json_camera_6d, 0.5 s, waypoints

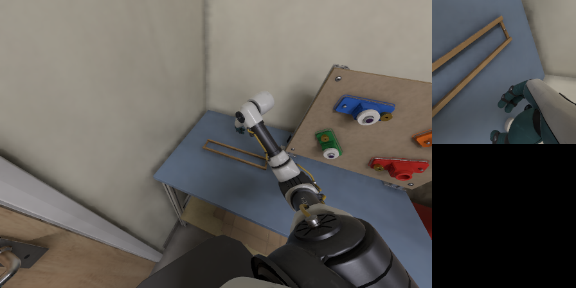R 159 -65 716, 48 35 80, -85 -6 53, 38, tips 15 21 125, 24 73 126, 6 73 126, -10 40 66, -22 39 60. Base. Head -30 42. Camera 1383, 4 -69 -72
{"arm": {"position": [0.159, -0.065, 0.716], "rotation": [-0.238, 0.933, -0.270, -0.846, -0.063, 0.530], "gripper": 0.038, "thumb": [0.015, 0.021, 0.125], "index": [0.024, 0.073, 0.126], "middle": [0.006, 0.073, 0.126], "ring": [-0.010, 0.040, 0.066], "little": [-0.022, 0.039, 0.060]}, "base": [0.000, 0.000, 0.000], "head": [-0.521, 0.732]}

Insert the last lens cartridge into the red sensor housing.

{"arm": {"position": [0.206, -0.090, 0.733], "rotation": [-0.725, 0.675, -0.137, -0.522, -0.409, 0.748], "gripper": 0.037, "thumb": [0.015, 0.021, 0.125], "index": [0.024, 0.073, 0.126], "middle": [0.006, 0.073, 0.126], "ring": [-0.010, 0.040, 0.067], "little": [-0.022, 0.039, 0.060]}, "base": [0.000, 0.000, 0.001], "head": [-0.520, 0.732]}
